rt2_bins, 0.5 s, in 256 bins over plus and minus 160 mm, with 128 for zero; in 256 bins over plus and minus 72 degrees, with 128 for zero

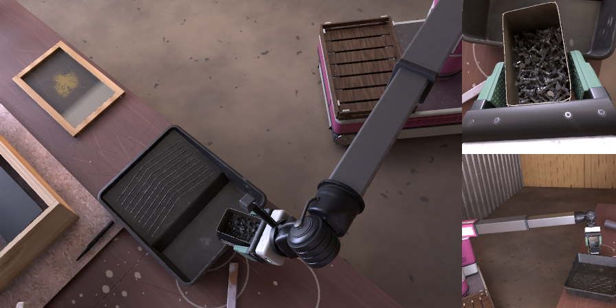R 792 925 126, 61 -32 -72, -47 -88 -1, 72. Camera 751 1163 953, 8 -46 -88, -99 4 -11

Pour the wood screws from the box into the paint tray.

0 172 123 127 142 153 105 76
